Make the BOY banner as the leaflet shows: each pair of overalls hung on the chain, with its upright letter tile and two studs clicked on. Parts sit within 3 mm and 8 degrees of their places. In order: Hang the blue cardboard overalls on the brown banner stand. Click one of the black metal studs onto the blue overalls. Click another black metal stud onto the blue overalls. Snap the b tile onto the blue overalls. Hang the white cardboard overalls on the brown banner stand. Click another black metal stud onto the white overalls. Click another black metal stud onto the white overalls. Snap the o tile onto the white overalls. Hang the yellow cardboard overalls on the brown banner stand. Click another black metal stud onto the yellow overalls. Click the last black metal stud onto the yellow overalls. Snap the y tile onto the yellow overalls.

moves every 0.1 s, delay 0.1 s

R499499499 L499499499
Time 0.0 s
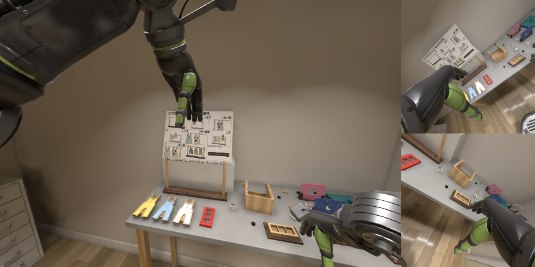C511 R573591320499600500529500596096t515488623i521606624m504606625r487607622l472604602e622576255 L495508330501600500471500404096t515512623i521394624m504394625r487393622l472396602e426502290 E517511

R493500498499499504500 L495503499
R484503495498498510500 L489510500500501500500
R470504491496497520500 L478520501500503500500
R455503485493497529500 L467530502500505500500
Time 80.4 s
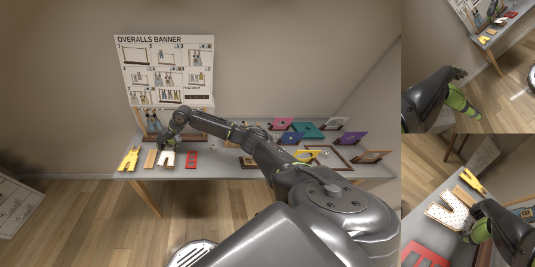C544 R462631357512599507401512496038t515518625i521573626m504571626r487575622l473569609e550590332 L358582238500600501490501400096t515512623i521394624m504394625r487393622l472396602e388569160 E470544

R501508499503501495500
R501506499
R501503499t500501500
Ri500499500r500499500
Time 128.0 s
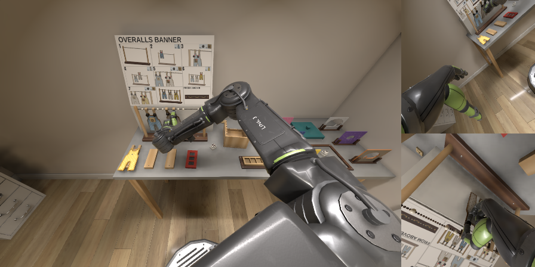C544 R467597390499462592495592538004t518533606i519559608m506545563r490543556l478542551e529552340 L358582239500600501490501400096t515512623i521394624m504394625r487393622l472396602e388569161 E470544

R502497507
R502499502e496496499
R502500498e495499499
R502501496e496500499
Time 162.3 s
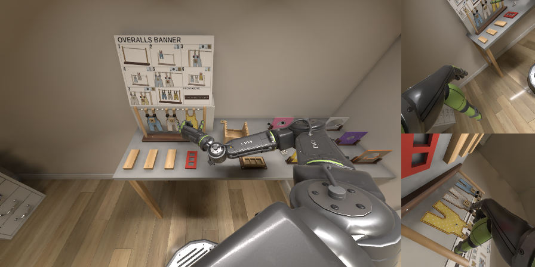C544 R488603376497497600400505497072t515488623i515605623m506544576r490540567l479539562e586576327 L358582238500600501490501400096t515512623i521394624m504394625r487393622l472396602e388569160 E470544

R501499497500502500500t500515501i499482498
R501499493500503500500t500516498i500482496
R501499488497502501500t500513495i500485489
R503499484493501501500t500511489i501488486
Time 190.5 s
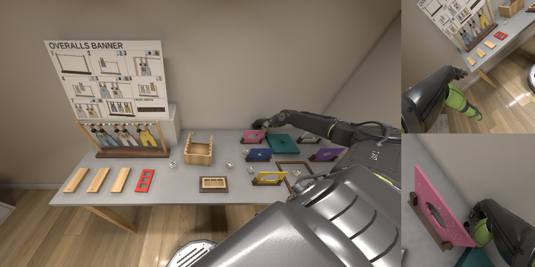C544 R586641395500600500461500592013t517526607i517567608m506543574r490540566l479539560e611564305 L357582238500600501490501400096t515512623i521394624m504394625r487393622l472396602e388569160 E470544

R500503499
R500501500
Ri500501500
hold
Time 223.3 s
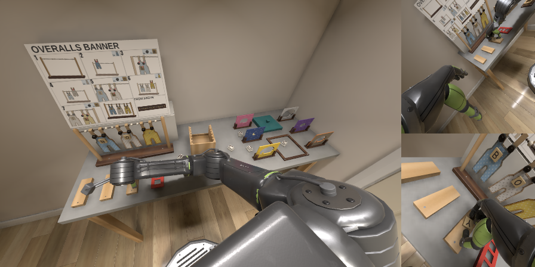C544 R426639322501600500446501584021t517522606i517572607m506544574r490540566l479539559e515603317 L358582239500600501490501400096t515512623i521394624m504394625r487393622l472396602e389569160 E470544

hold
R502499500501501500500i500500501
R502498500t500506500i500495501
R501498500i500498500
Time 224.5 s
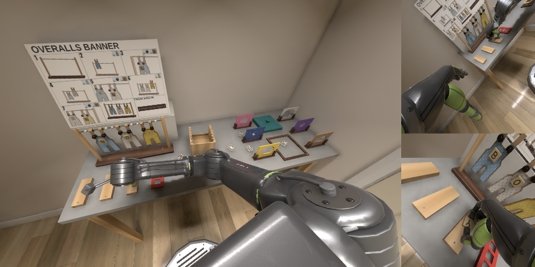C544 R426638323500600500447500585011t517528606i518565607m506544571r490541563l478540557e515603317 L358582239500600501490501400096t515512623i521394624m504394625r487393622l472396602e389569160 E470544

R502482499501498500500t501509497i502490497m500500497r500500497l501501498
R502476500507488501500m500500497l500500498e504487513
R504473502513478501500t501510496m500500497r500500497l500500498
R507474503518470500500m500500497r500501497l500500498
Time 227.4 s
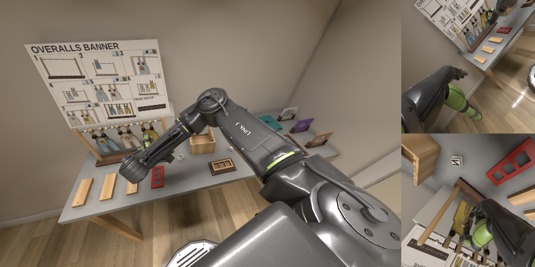C544 R443607355477487596496599512011t518528607i517565608m506545562r490542556l478541551e511554333 L358583238500600501490501400096t515512623i521394624m504394625r487393622l472396602e389569160 E470544

R498497511
R499497510
R499497508
R500498506
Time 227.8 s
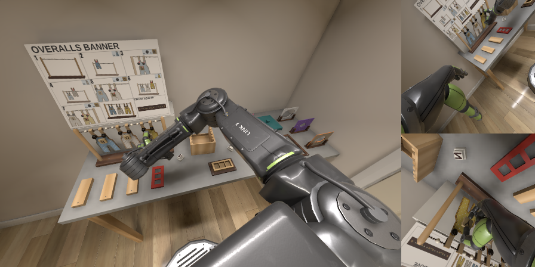C544 R442606359477485596496599515011t518528607i517565608m506545562r490542556l478541551e511554333 L358583238500600501490501400096t515512623i521394624m504394625r487393622l472396602e389569160 E470544

R500498505
R499499504
R499500504504499501500
R499500505508499502500e497511498 Le500501500
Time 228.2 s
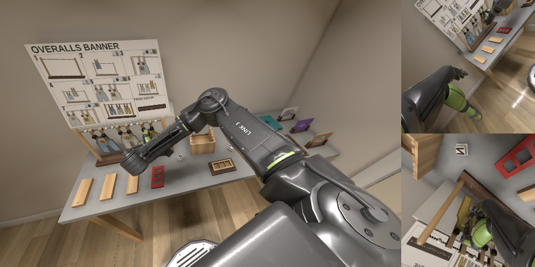C544 R440606362477484596496599515011t518528607i517565608m506545562r490542556l478541551e511555333 L358583238500600501490501400096t515512623i521394624m504394625r487393622l472396602e389569160 E470544

R499500507510500503500e497519498
R499500508511500504500e498520498
R499499507511500503500e500521498
R500499505509500502500
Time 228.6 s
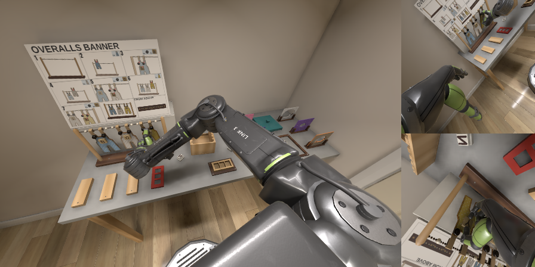C544 R440606364478470593492595529011t518528607i517565608m506545562r490542556l478541551e511560333 L358582238500600501490501400096t515512623i521394624m504394625r487393622l472396602e389569160 E470544

R501499504506500501500
R500499503
R500498502
hold
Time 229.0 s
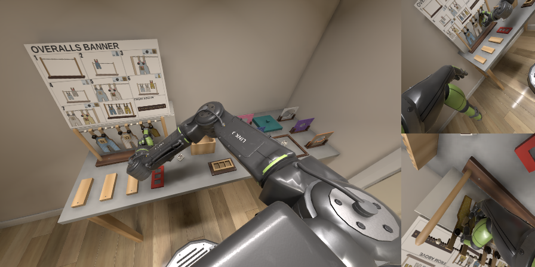C544 R439605366478461590490592537012t518528607i517565608m506545562r490542556l478541551e511564332 L358582238500600501490501400096t515512623i521394624m504394625r487393622l472396602e389569160 E470544

hold
R501498503500500499500t499511495i502489494
R500497504500501498500t499512495i502488494
R500496506
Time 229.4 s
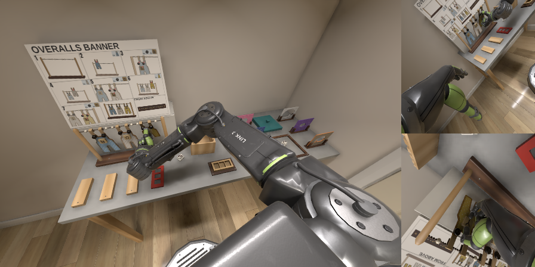C544 R439605367478462590492592538012t517528606i518565607m506545562r490542556l478541551e511564332 L358582239500600501490501400096t515512623i521394624m504394625r487393622l472396602e389569160 E470544

R499495508
R499494511
R498493513
R498494513t501512495
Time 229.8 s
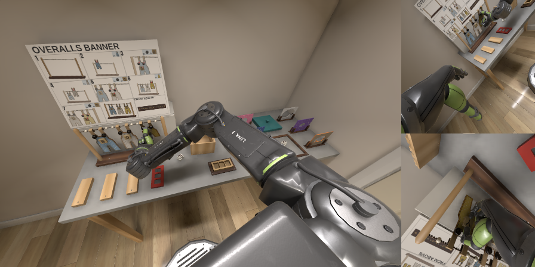C544 R438605368478462590493593537012t517528606i518565607m506545562r490542556l478541551e510564333 L358582239500600501490501400096t515512623i521394624m504394625r487393622l472396602e388569161 E470544

R499495511
R500497506
R502499500
R503501495
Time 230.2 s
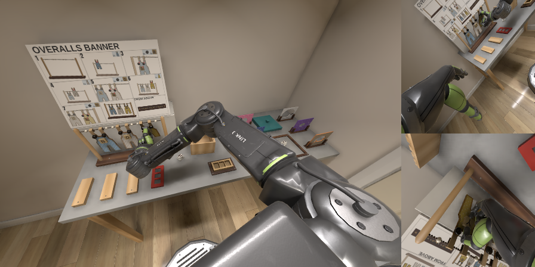C544 R439605368478462590492592537012t517528606i518565607m506545562r490542556l478541551e510564333 L358582239500600501490501400096t515512623i521394624m504394625r487393622l472396602e389569161 E470544

R503502492
R503502493500500500500
hold
R502500498
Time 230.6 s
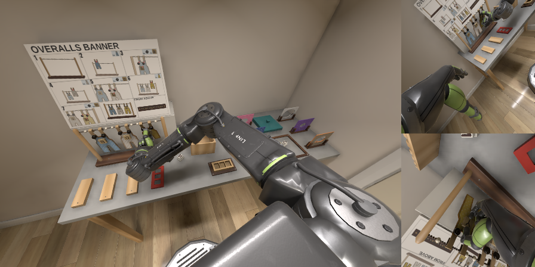C544 R439606365478462590493592538012t517528607i518565607m506545562r490542556l478541551e510565332 L358583238500600501490501400096t515512623i521394624m504394625r487393622l472396602e389569160 E470544

hold
hold
R502499499
R502498499
R504498500
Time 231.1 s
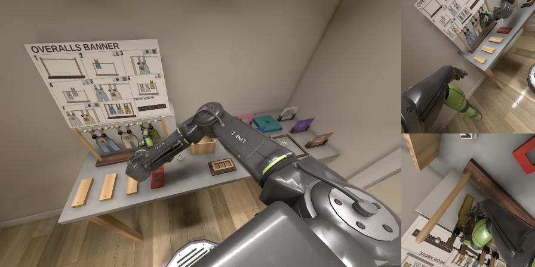C544 R440606365478462590493592537012t517528607i518565607m506545562r490542556l478541551e510565332 L358583239500600501490501400096t515512623i521394624m504394625r487393622l472396602e389569160 E470544

R506498501
R506499501
hold
hold
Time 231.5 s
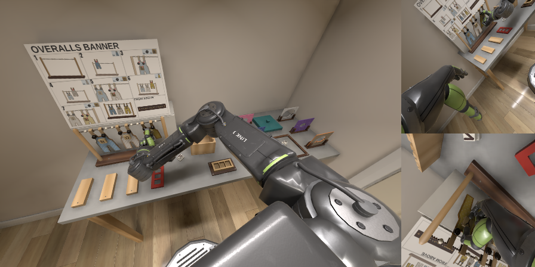C544 R441606366478462590493592538012t517528607i518565607m506545562r490542556l478541551e512564332 L358582238500600501490501400096t515512623i521394624m504394625r487393622l472396602e389569160 E470544

hold
Rt501507497i501494497
Rt499500500i500499500
Rt500498500i500502500
Rt499495501i499504500
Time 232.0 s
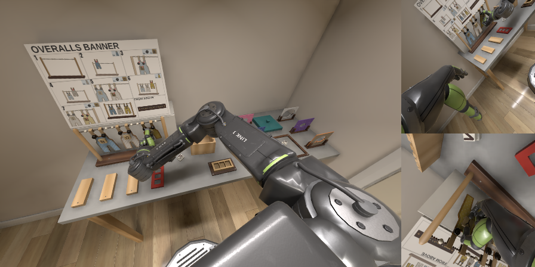C544 R441606366478462590493592538012t517528607i517565608m506545562r490542556l478541551e512564332 L358583238500600501490501400096t515512623i521394624m504394625r487393622l472396602e389569160 E470544

hold
Rt500498500i500503500m500500502r500499501l500499501
Rt500500499m500499504r500498502l501498502
Rm500499505r500499504l500499503
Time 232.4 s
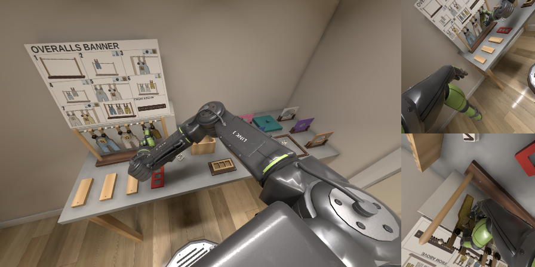C544 R441606366478462590493592538018t516523608i517569608m506545563r490542557l478541552e512564332 L358582238500600501490501400096t515512623i521394624m504394625r487393622l472396602e389569160 E470544

R502499499498500499500l500500502
R502499496495500499500
R503498494492500498500m500500501r500500501l501500501
R503498493490500497500r500500501
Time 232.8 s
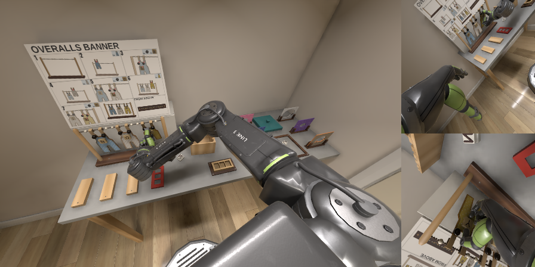C544 R441606365478465591493594534018t517524607i517570608m506544568r490541560l478540554e512564333 L358583238500600501490501400096t515512623i521394624m504394625r487393622l472396602e389569160 E470544

R503497493490500498500
R503497494490501498500m500500502r500500501l500500502
R503497493491501498500m500500504r500500502
R503498492494500498500m500500504r500499503
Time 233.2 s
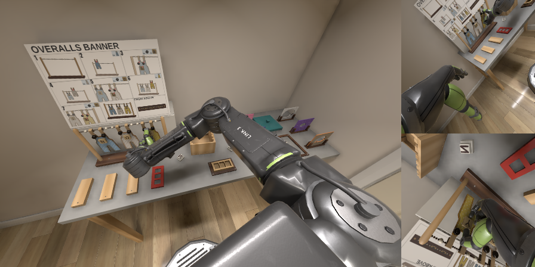C544 R442606362477481595497598519018t517524607i517570608m506544569r490541561l479540556e514561334 L358582238500600501490501400096t515512623i521394624m504394625r487393622l472396602e389569160 E470544

R504499490496500499500m500500503r500499503l500500502
R505499487m500500502r500500502
R506500485499500501500t500496500i499505500r500500502
R506500482499500503500l500500501
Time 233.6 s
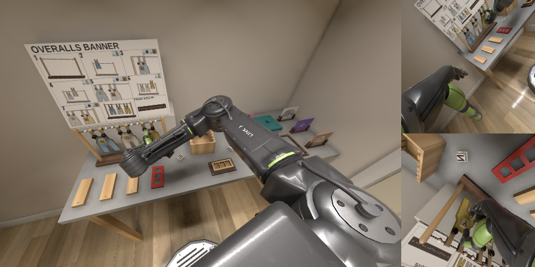C544 R443606358477488597499599512018t516524607i517570608m506543573r490540565l478540558e515561335 L358583238500600501490501400096t515512623i521394624m504394625r487393622l472396602e389569160 E470544

R507498478496499511500
R507497473490497524500e519506507
R509495470486497533500t500499500l501499501e526510508
R509494470484498535500
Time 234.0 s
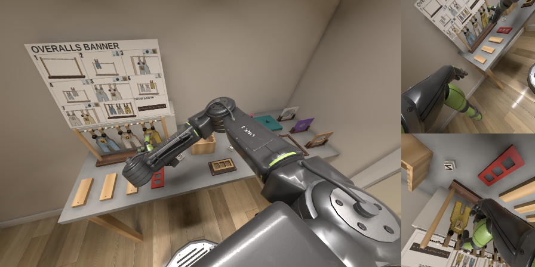C544 R445606348476491597480598504024t517520607i516575608m506543574r490540566l478540559e520562336 L358583238500600501490501400096t515512623i521394624m504394625r487393622l472396602e389569160 E470544

R507494474487498530500
R506496481492499520500
R504498488496500511500
R502499495498500504500
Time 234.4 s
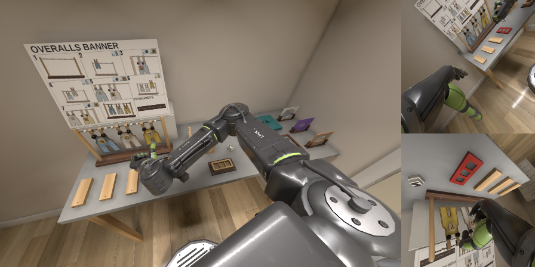C544 R448604337476499597441579486025t517519607i516575608m506544574r490540566l479539560e530569338 L358582239500600501490501400096t515512623i521394624m504394625r487393622l472396602e388569160 E470544

hold
hold
hold
hold
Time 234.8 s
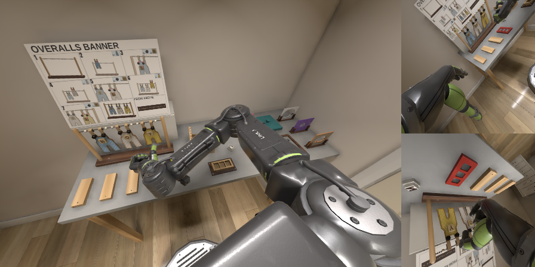C544 R448604336476500597438577484025t517519607i516575608m506544574r490540566l479539560e531570338 L358582239500600501490501400096t515512623i521394624m504394625r487393622l472396602e389569160 E470544

R501499500
hold
hold
hold
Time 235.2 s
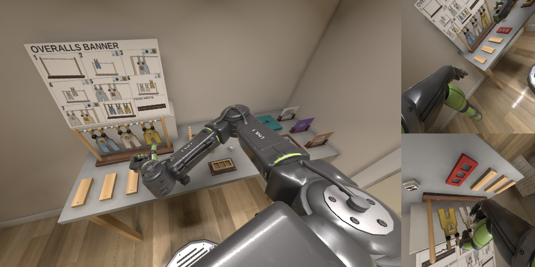C544 R448604336476500597438577484025t517519607i516575608m506544574r490540566l479539560e531570338 L358582239500600501490501400096t515512623i521394624m504394625r487393622l472396602e389569160 E470544

hold
hold
hold
hold
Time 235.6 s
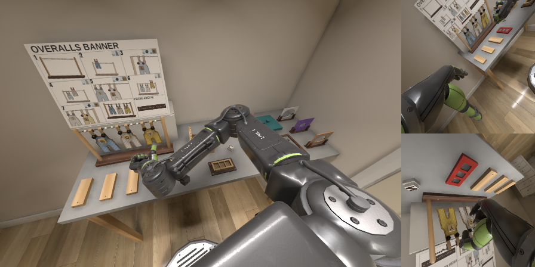C544 R448604336476500597438577484025t517519607i516575608m506544574r490540566l479539560e531570338 L358582239500600501490501400096t515512623i521394624m504394625r487393622l472396602e389569160 E470544

done
